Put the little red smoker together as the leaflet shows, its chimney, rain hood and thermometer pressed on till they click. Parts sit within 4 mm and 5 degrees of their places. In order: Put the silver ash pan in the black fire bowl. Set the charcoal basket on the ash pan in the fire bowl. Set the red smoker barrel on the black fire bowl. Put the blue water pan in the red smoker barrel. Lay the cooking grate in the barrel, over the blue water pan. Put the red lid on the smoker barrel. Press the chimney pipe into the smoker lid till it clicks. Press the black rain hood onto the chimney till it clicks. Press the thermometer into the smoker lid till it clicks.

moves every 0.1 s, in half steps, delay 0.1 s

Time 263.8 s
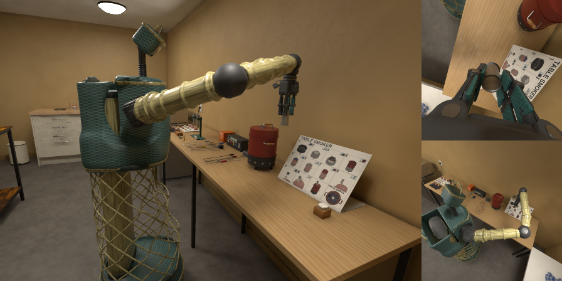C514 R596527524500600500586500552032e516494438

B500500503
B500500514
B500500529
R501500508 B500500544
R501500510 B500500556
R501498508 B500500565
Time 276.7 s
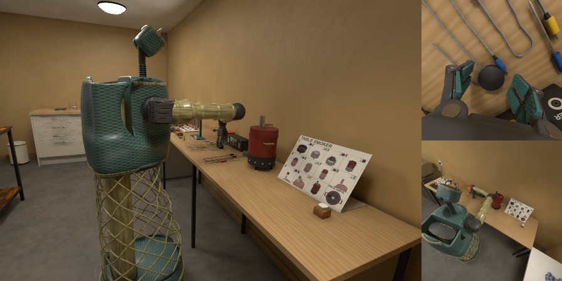C514 R528627720500600500553500585078e543539605

R498506501
hold
hold
hold
R499500498500500500460
R500500500500500500460
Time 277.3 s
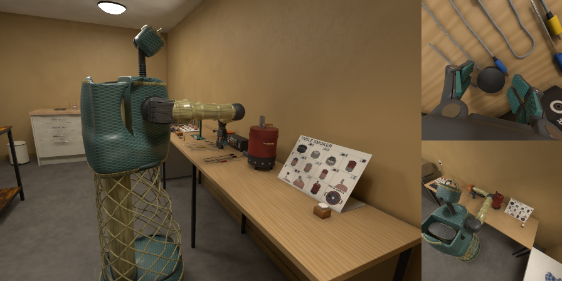C514 R528627720500600500553500585078e543539605

R500500500500500500460
R498498501500500500460
R500498500500500500490
R500498500500500500490
R500492500500500500490
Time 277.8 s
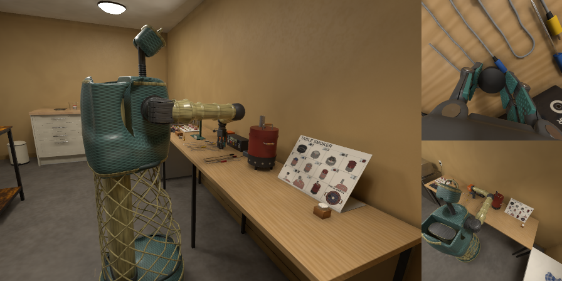C514 R528627720500600500553500585048e543539605

R500480500
R504460492e509480489
R512442479e519472475
R524428465
R533422449e535452442
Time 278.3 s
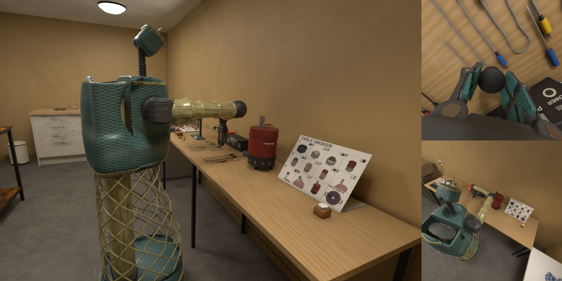C514 R531616716500600500553500585048e547532599

R541414440e537450435
R543418433e537454428
R546420430e534452425
R548422429e530454427
R546424430e526460428
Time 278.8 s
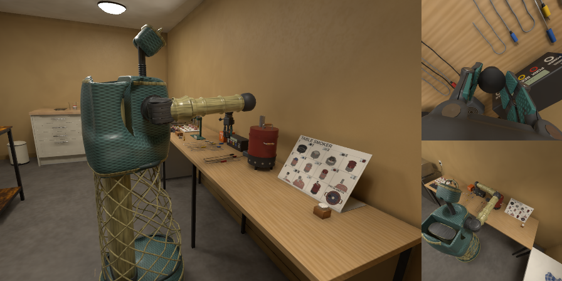C514 R542594698500600501553499585048e557519580

R546424430e523458425
R548424429e520462428
R547424427e517466427
R547426427e515468425
R550426428e511464427
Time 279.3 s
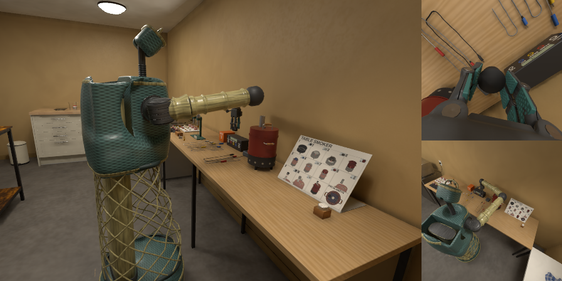C514 R555574679500600501553499585048e562509559

R547428427e508466430
R547426427e505468429
R547428427e504472429
R549428426e500470432
R549430426e499474433
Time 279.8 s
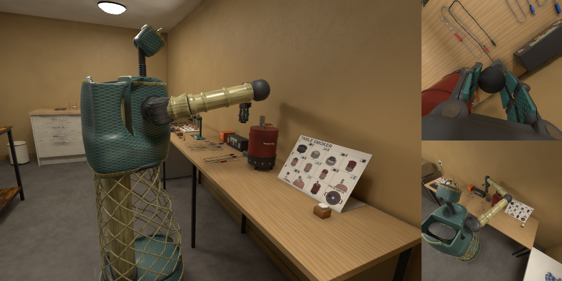C514 R568555660500600500553500585048e564501540

R549430426e497478435
R548432425e495478436
R550434424e494480439
R552436423e494486439
R551440420e492486439
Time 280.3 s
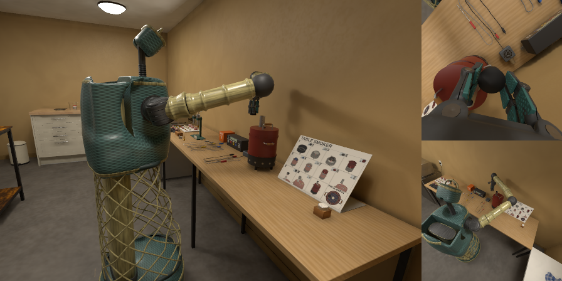C514 R582537639500600501553500585048e563496522

R548456425e493494443
R542480435
R529506454
R516524478
R506526494
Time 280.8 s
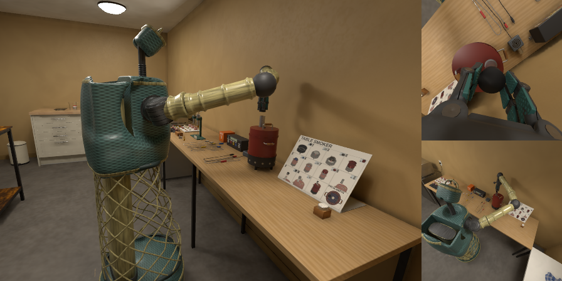C514 R592533625500600500553500585048e562496510

R500518500
R498508501
R497504499
hold
hold
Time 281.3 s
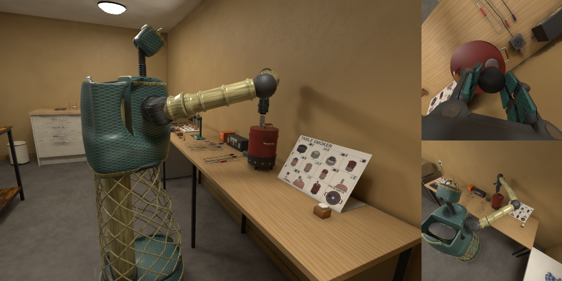C514 R592536624500600500553500585048e562497509

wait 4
R499498503
hold
hold
hold
R498504501
R499508503
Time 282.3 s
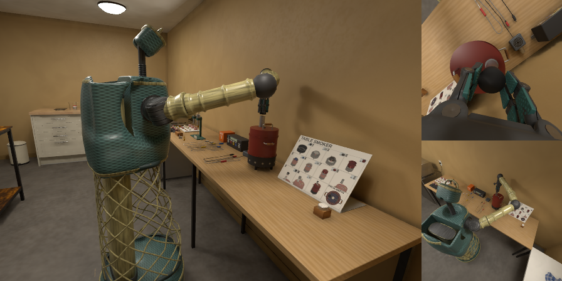C514 R592536624500600500553500585048e562497510

R499512503
R498512501
R498512501e504514499
R498510501
R498514501
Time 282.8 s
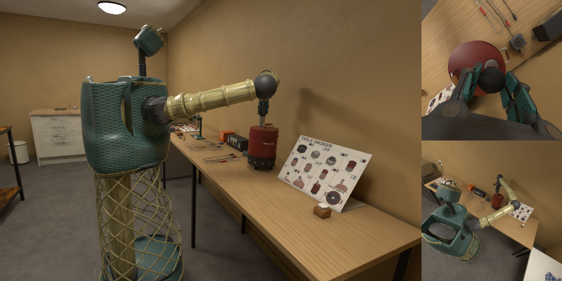C514 R592539625500600500553500585048e562499509

R498516501
R498518501
R498520501
R498526501
R499534503
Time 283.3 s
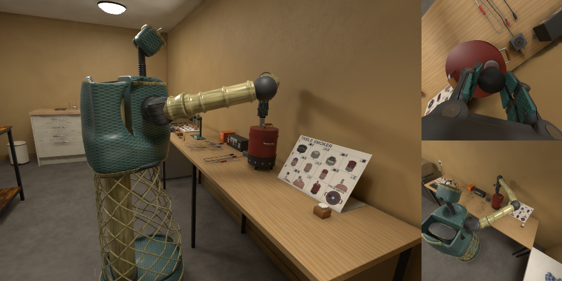C514 R591542625501600501553499585048e563500509

R501538502
R499538503
hold
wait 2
R501528502
R501518502
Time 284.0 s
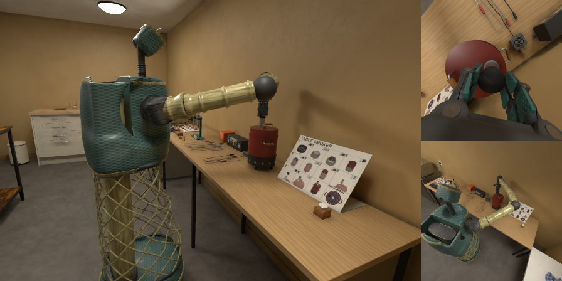C514 R591542625501600501553499585048e563500509

R500510500
R498504501e502508499
R499500503
R499496503
hold
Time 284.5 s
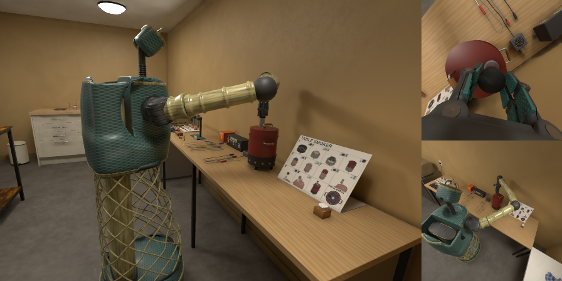C514 R592542625500600500553500585048e563500509

R498496501
hold
hold
R498496501498500501524
hold
hold
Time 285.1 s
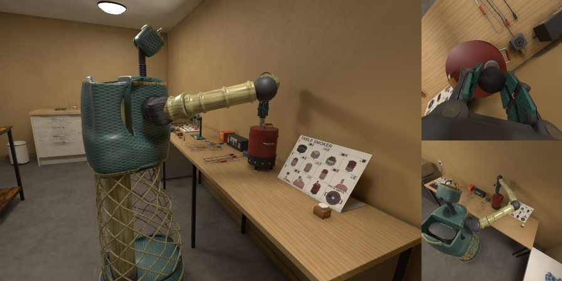C514 R592542625500600500553500585055e563500509

R498500501500500500500
hold
hold
R498494501
R498480501
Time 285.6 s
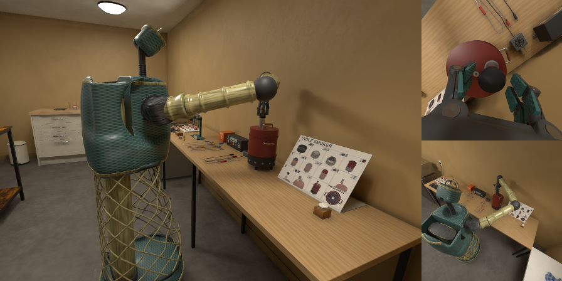C514 R592541625500600500553500585072e563500509

R501464496
R510450486
R525450462500502500500e492488477
R543464433500504500500e492500456
R557482413500504500500e491510442
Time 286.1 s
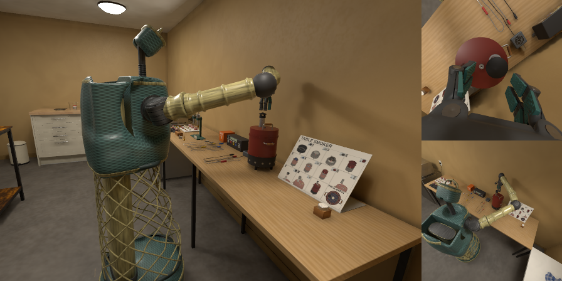C514 R597531617500600500554500584072e561497504

R562494407500504500500e490514438
R554510421500504500500e490516446
R539524440e492518458
R523530463e497520472
R511532482
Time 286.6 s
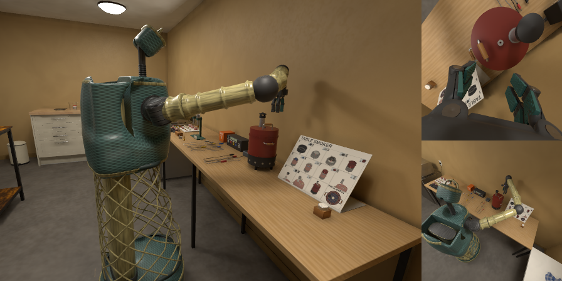C514 R610534598499600501556500583072e559501492

R504524494
R500516500
hold
R497502503
hold
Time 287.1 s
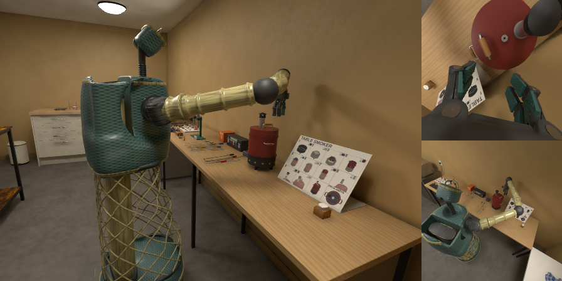C514 R610538597500600500556500583072e559503491

hold
hold
R498498501 B500500497
B500500487
B500500472
R498498494500502500500 B500500457
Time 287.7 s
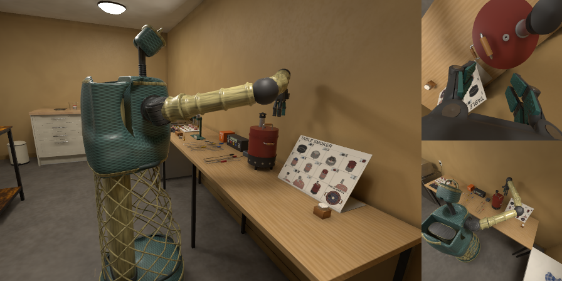C514 R611538592500600500558500582072e556502484

R499498492 B500500445
B500500436
R497498499 B500500430
B500500426
R497498499 B500500426
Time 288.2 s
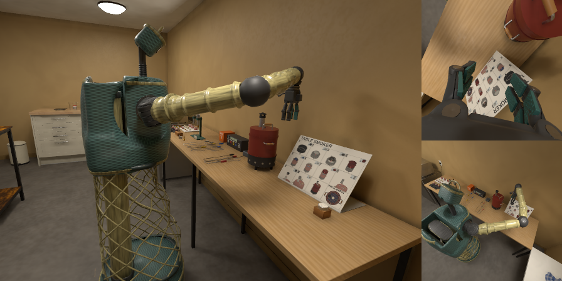C514 R612538547499600500573500568072e538502455

B500500429
B500500436
R500498506 B500500446
B500500458
R501500508 B500500472
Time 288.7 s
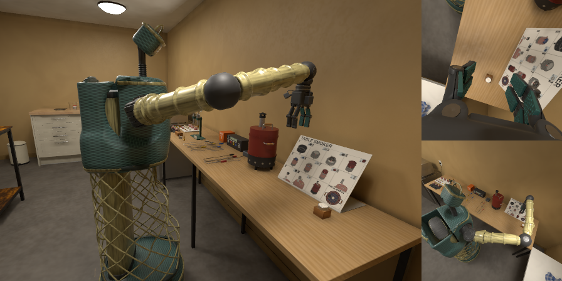C514 R600538490500600501588500547072e503503419

B500500486
R503500508
hold
hold
hold
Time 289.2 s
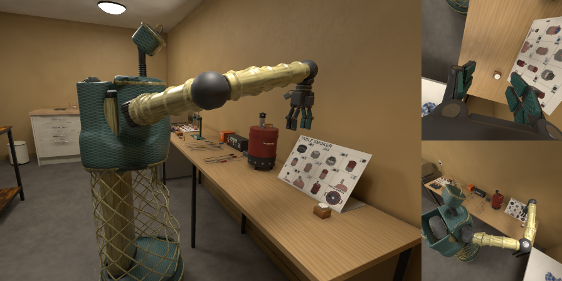C514 R598538484500600500590500543072e500502417

hold
hold
hold
hold
hold
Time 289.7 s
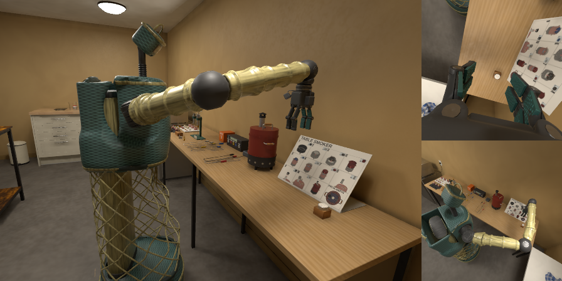C514 R598538484500600500590500543072e500502417

R506502498500500500496
R515510493
R523534488
R530558483
R537580479e514532504
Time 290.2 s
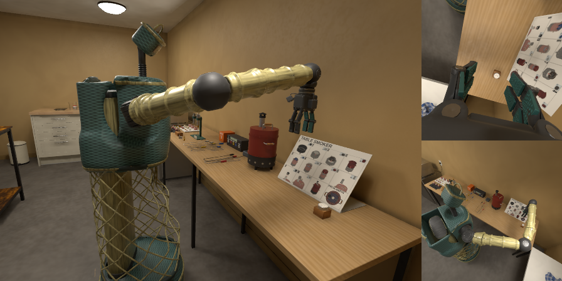C514 R601543482499600500590500543068e501503418

R543594477e516540505
R543600477e516544505
R543600477499502498500
R544600479
R542602480e522542514
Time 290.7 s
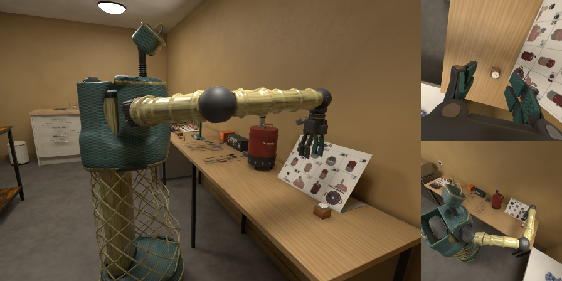C514 R614571475499600500591501542068e507514421

R541600478e522544516
R543602477e523544520
R542600480e525542523
R540598480e523542524
R532586483e520540521
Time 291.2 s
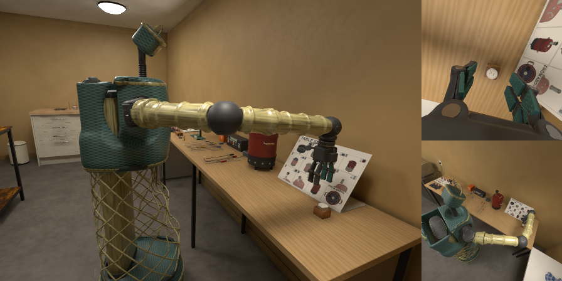C514 R625599468499600500591501542068e514526427

R525568487e517534518
R516548492
R509532497
R504516499
R501510502
